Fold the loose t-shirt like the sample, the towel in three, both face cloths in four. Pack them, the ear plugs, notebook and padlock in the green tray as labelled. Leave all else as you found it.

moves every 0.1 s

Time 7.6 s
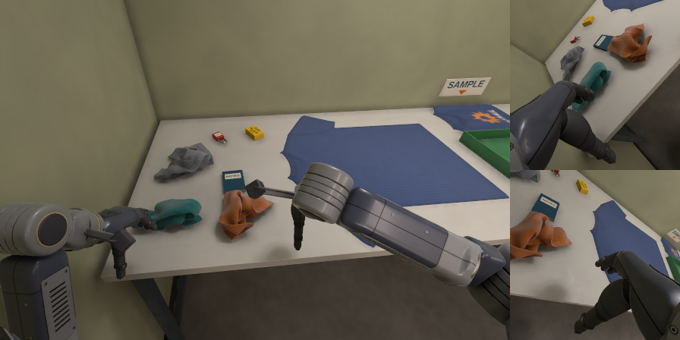C540 R529614341500600500520500598096t515488623i521606624m504606625r487607622l472604602e594586290 L440617328500600500480500402096t515512623i521394624m504394625r487393622l472396602e429632266 E511539

R500499499 L500499499
E490499
E466497
E433494
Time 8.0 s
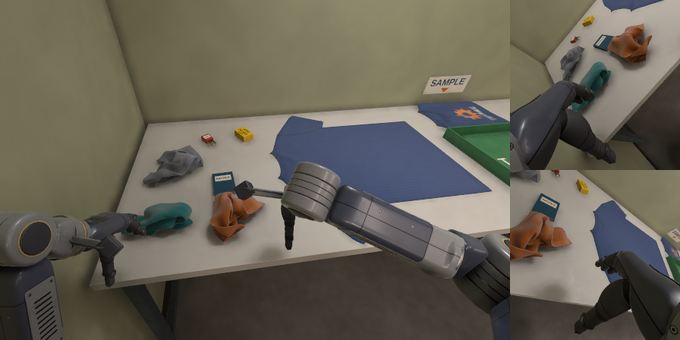C539 R520614343500600500512500599096t515488623i521606624m504606625r487607622l472604602e589586297 L432617323500600500487500401096t515512623i521394624m504394625r487393622l472396602e426632260 E507539

R501500499 E401491
E379489
E372488
E381489
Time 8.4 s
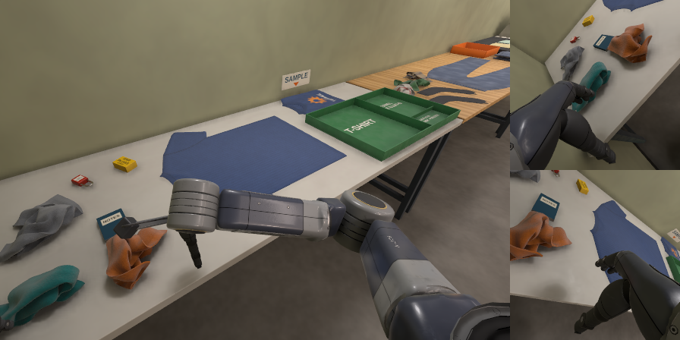C537 R462615336500600500462500593096t515488623i521606624m504606625r487607622l472604602e545587331 L395618276500600500538500407096t515512623i521394624m504394625r487393622l472396602e421633218 E477536

E406491
R501499499 E441495
hold
hold
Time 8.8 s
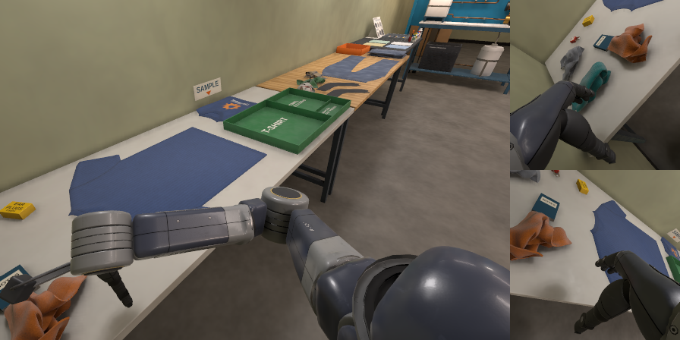C535 R435615322500600500440500580096t515488623i521606624m504606625r487607622l472604602e517588338 L387619246500600500560500420096t515512623i521394624m504394625r487393622l472396602e426634197 E462535

hold
hold
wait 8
R501496500e500496500 L501496500e500496500
R501488500e500489500 L501489500e500489500
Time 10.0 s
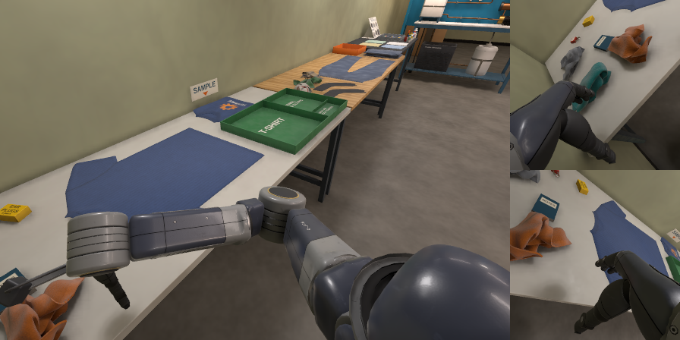C535 R435615321500600500439500579096t515488623i521606624m504606625r487607622l472604602e516588338 L387619246500600500561500421096t515512623i521394624m504394625r487393622l472396602e426634197 E462535

R501480499e500482500 L501480499e499482500
R501475499e499478500 L502475499e496477500
R501474499e499477500 L501474500e494477500
R501477499e500479500 L501477500e496478500
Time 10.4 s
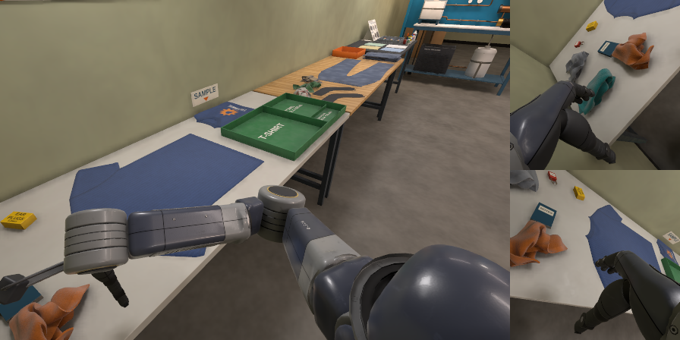C535 R435613321500600500439500579096t515488623i521606624m504606625r487607622l472604602e515588338 L387617246500600500561500421096t515512623i521394624m504394625r487393622l472396602e424634197 E462535

R501480500e500480500 L501479500e499480500
R501484500e501482500 L501483499e505482501
R501491499e502488499 L501490499e509488501
R502497499
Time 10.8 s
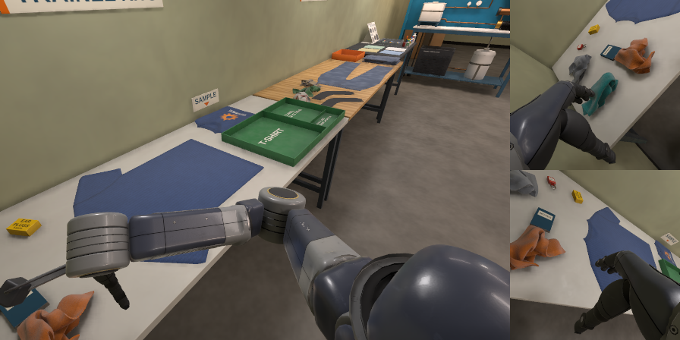C535 R435616321500600500439500579096t515488623i521606624m504606625r487607622l472604602e516588338 L387619246500600500561500421096t515512623i521394624m504394625r487393622l472396602e426634197 E462535

hold
hold
L501499500
hold
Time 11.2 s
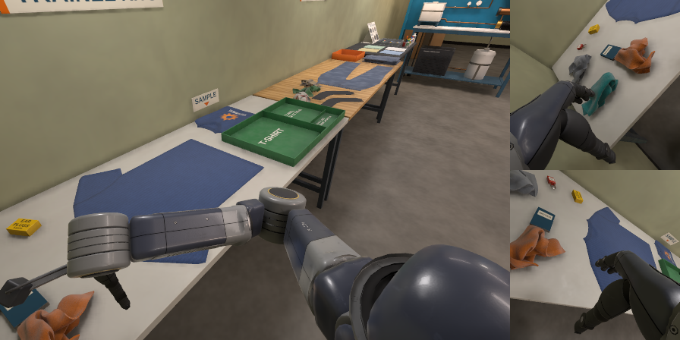C535 R435615321500600500439500579096t515488623i521606624m504606625r487607622l472604602e516588338 L387619246500600500561500421096t515512623i521394624m504394625r487393622l472396602e427634197 E462535

B501498501
B502493502
B504486504
B507479506
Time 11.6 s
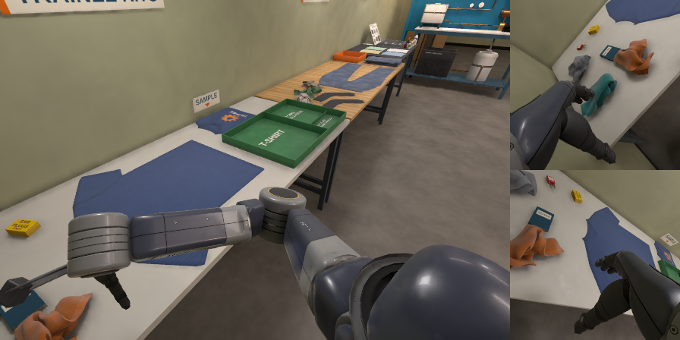C535 R435615322500600500439500579096t515488623i521606624m504606625r487607622l472604602e516588338 L387619246501600500561500421096t515512623i521394624m504394625r487393622l472396602e427634197 E462535

B509473507
R502500502 B511467509
B512462511
B514457513
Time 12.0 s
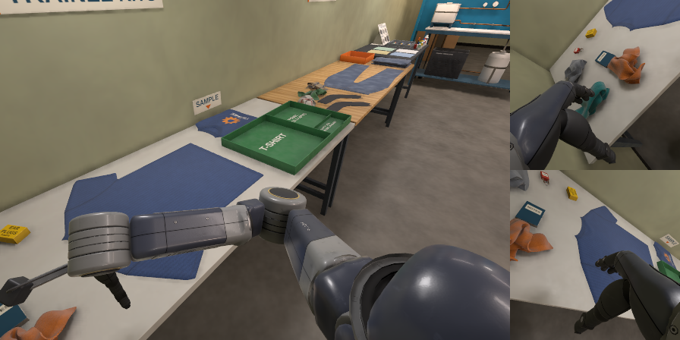C535 R435615322500600500439500579096t515488623i521606624m504606625r487607622l472604602e516588336 L387619246500600500561500421096t515512623i521394624m504394625r487393622l472396602e425634195 E462535

B516452514
B518447515
B519443516
B520440517
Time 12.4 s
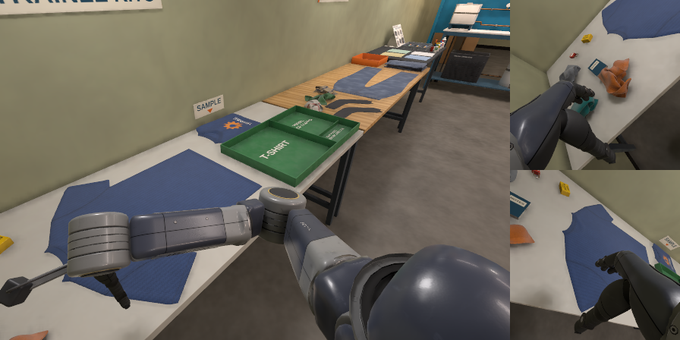C535 R435615322500600500439500579096t515488623i521606624m504606625r487607622l472604602e515588335 L387619246500600500561500421096t515512623i521394624m504394625r487393622l472396602e425634195 E462535

B520437517
B521435518
B522434519
B523433519
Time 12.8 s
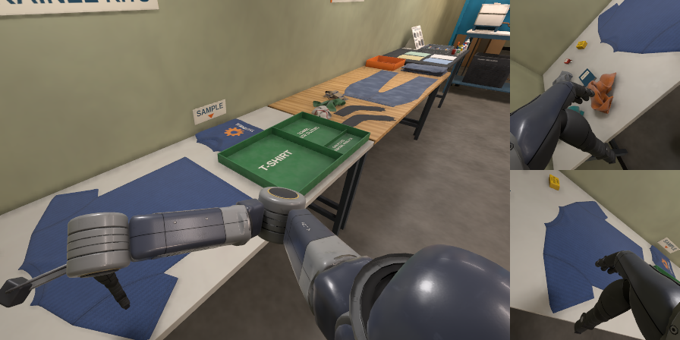C535 R435615321500600500439500579096t515488623i521606624m504606625r487607622l472604602e514588335 L387619246500600500561500421096t515512623i521394624m504394625r487393622l472396602e424634194 E462535

B523432519
B522433519
B522434519
B522435519
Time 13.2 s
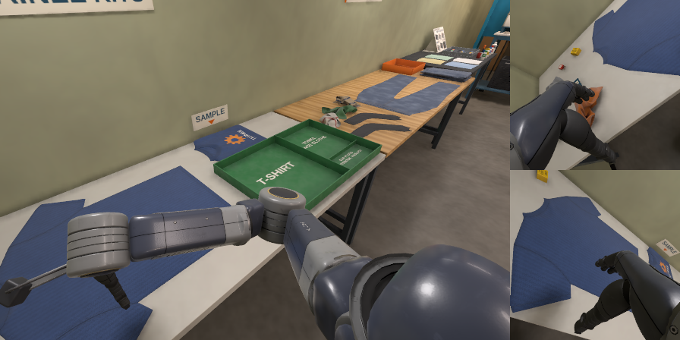C535 R435615321500600500439500579096t515488623i521606624m504606625r487607622l472604602e514588335 L387619246500600500561500421096t515512623i521394624m504394625r487393622l472396602e424634194 E462535

B521438518
B520441517
B519444516
B517448515
